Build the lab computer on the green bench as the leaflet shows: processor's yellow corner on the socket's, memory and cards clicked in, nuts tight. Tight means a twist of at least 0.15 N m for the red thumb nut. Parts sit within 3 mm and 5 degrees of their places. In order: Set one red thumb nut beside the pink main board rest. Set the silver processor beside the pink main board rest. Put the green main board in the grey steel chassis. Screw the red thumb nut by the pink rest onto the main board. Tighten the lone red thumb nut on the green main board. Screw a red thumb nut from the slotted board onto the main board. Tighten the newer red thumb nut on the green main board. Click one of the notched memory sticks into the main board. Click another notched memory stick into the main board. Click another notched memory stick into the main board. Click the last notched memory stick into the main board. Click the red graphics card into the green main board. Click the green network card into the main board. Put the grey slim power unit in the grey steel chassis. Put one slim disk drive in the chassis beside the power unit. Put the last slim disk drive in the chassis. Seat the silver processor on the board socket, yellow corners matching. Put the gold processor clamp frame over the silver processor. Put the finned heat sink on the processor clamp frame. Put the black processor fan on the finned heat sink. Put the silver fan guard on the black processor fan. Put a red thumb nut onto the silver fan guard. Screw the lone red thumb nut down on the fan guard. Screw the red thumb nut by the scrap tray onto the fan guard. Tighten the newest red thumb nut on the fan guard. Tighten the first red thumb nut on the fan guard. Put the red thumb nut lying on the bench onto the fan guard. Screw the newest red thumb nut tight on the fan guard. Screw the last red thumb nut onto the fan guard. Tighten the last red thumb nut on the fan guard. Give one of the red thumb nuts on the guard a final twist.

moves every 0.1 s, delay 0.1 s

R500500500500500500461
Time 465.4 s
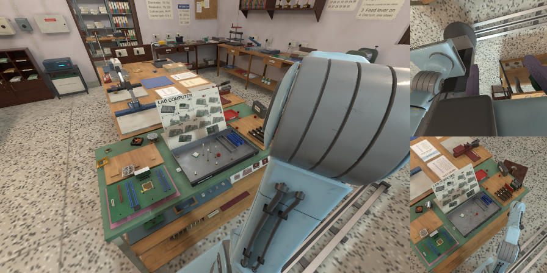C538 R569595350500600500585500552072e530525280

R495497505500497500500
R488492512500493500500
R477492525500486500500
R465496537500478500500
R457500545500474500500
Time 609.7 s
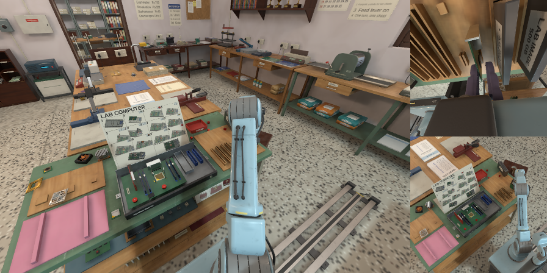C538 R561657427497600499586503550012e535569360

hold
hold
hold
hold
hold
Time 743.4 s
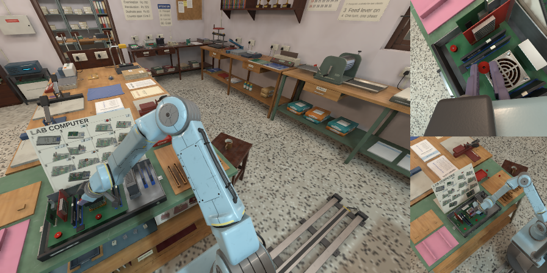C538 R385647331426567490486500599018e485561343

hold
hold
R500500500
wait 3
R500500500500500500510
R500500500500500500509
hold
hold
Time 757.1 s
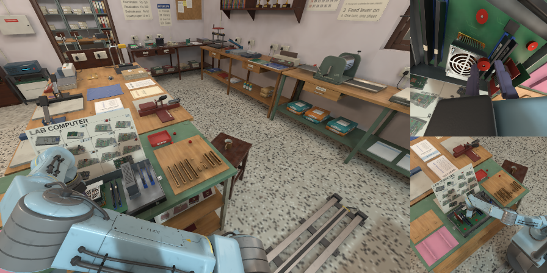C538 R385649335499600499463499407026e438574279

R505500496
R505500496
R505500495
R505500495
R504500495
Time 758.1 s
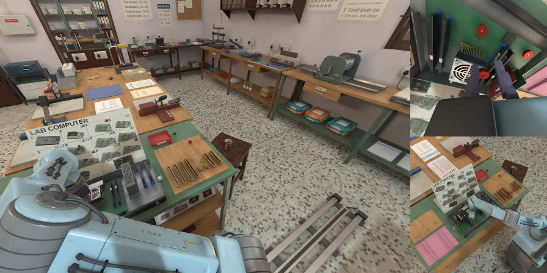C538 R389649332500600499462499407026e440571275

R495500493
R495500495
R495500496
R495500495
R494500496
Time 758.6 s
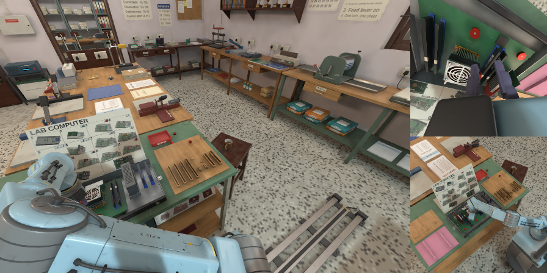C538 R388649328500600499462499407026e440571273

R493500499
R493500502
R493500504
R494500505
R494500505
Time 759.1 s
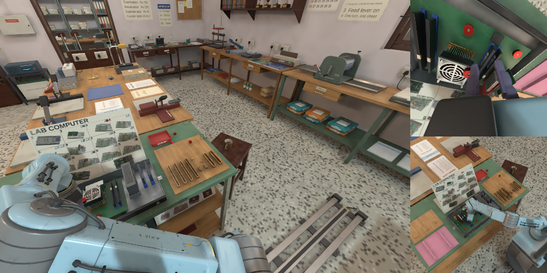C538 R385649327500600499463499407026e439572273

R494500506
R495500506
R495500506
R495500506
R495500507
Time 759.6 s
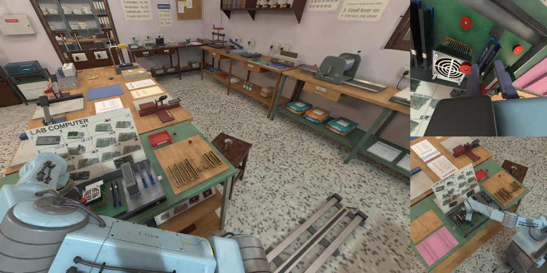C538 R382649328499600498462498407026e438574275

R498500508
R501500508
R502500509
R503500510
R504500510
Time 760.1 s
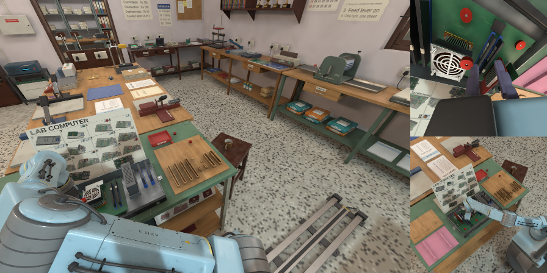C538 R380649331499600498463498407026e437575277

R504500509
R504500508
R503500508
R503500508
R503500507
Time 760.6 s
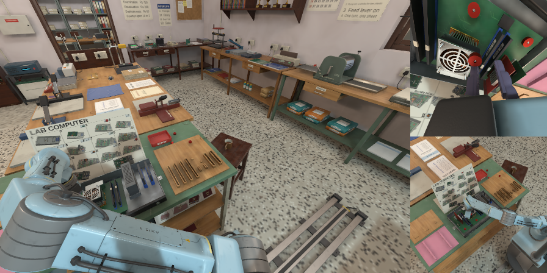C538 R381649334499600499463498407026e437576280

R504500503
R505500501
R506500501
R506500501
R505500500
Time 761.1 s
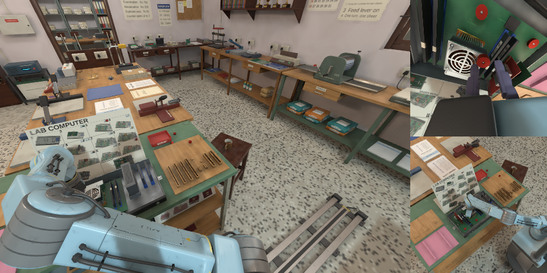C538 R383649336499600499463499407026e438575280

R504500498
R504501497
R504501497
hold
R501500499
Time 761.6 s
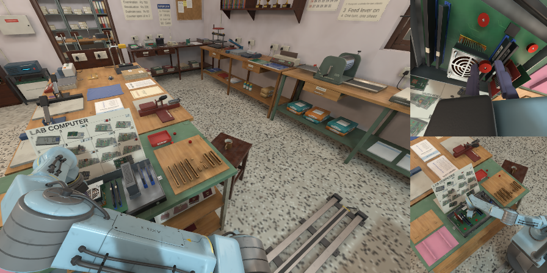C538 R386650335499600499463499407026e439573279

hold
hold
R500501500500500500503
hold
R500499500
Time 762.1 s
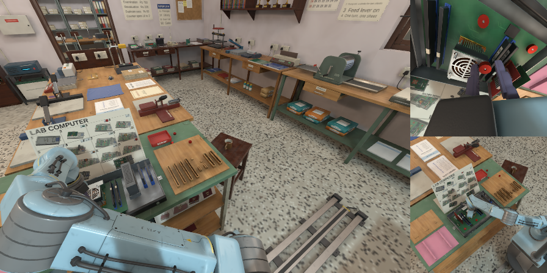C538 R386650335499600499463499407029e439573278

R500493501
R500488502
R500491501
hold
R500499500
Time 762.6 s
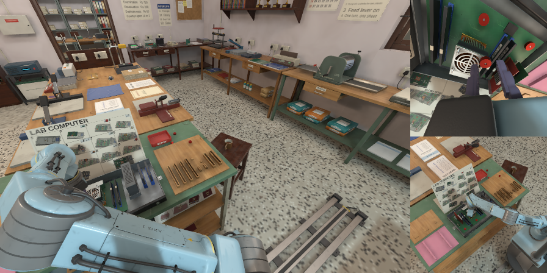C538 R386646335499600499463499407029e440572279

hold
hold
hold
R503490505500497500500
R507481513500492500500
R517485530500481500500
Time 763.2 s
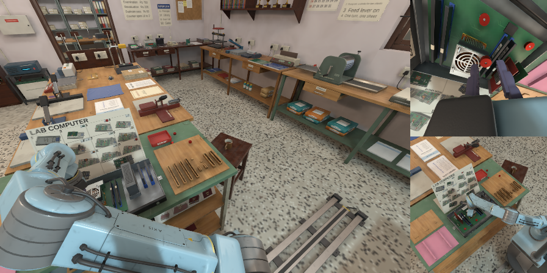C538 R387645336499600499464499407029e441571279

R524495545501470500500
R529499553501466501500
R529500552501466501500
R529501552501466500500
R528500552502466500500
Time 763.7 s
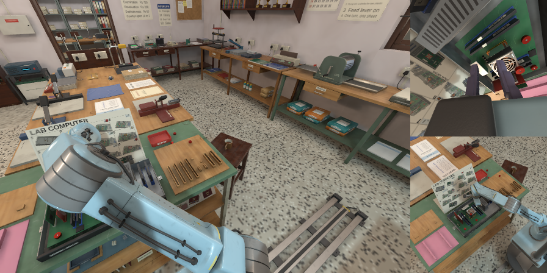C538 R400640359498600500516501401029e448564298

R528500552502465501500
R529500553502465500500
R529500553502466500500
R528500551502466500500
R529501552503465500500
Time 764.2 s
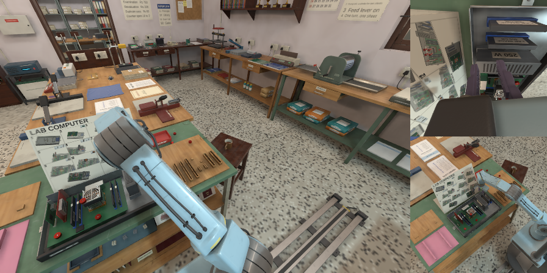C538 R416640388496600502573505432029e459565321

R529501553503465500500
R528500552503466500500
R528501552503466499500
R528501552503466499500
R526501549503468500500
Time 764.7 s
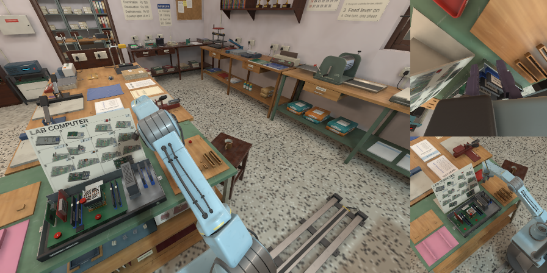C538 R432640418494600504600506493029e471574344

R521502538502475500500
R515505527502481500500
R510506522502485500500
R511505523502486500500
R509515518501488500500
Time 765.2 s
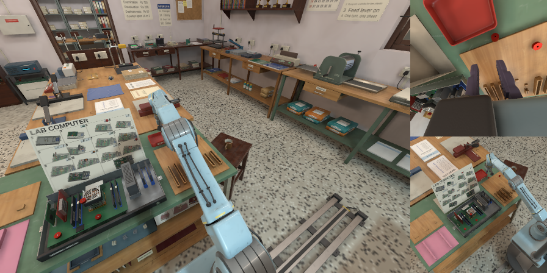C538 R443642437492600505593505537029e480591360

R506531510501493500500
R502537505501497500500
R500530502
R500518501
R500507500500500500500
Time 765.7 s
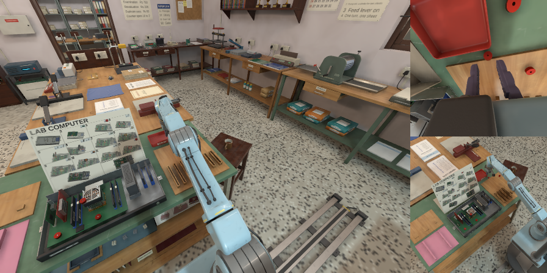C538 R446656443491599506587505549029e482602365

hold
hold
R500500500
R503502499499498502500
R507506497498496507500
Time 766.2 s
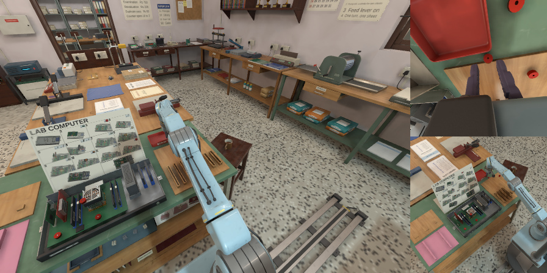C538 R446658443491599506587505549029e482602365

R508513496498496507500
R503520497499497504500
R499522499
R500516500
R501509500
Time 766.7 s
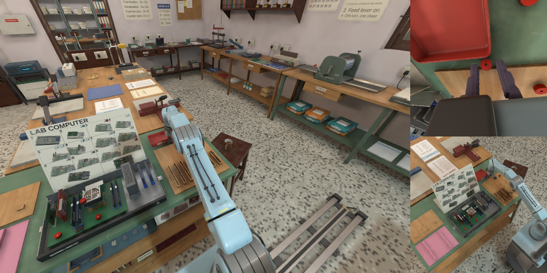C538 R448666442483598503584513553029e486599366

hold
R501501500
hold
hold
R500500500500500500470
hold
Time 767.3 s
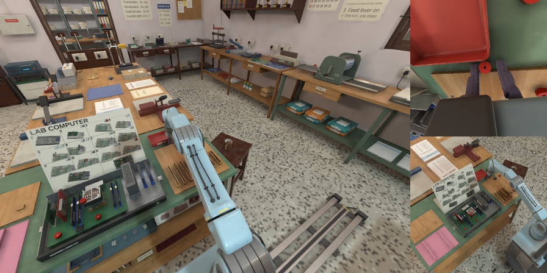C538 R448668442483598503584513553029e486600366

hold
hold
hold
hold
hold
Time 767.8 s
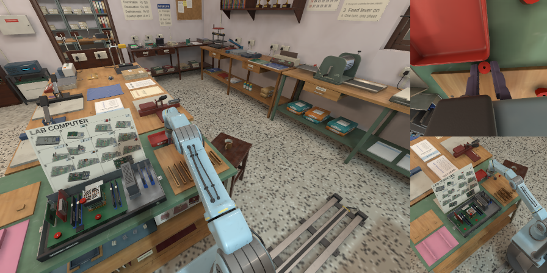C538 R448668442483598503584513553020e486600366

hold
R500486500
R500470500
R500453500
R499444499
R495442492500498501500
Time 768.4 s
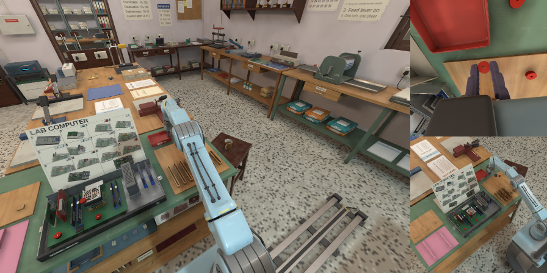C538 R448653441483598503584513553018e487595365

R490450485501497503500
R486469478502495505500
R483488473503494506500e499458476
R482499471503494506500e498463476
R481500469503493506500
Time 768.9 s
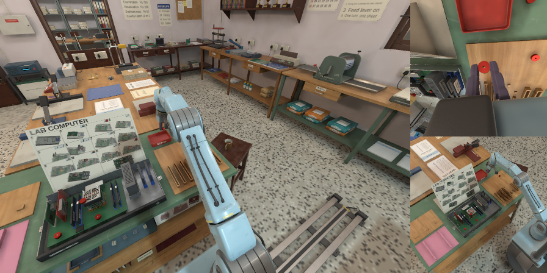C538 R441635431475597505578517561018e487576356

R476499461505491508500
R471499453506490510500
R468498449507489510500
R466498446508489510500
R466498446508489511500
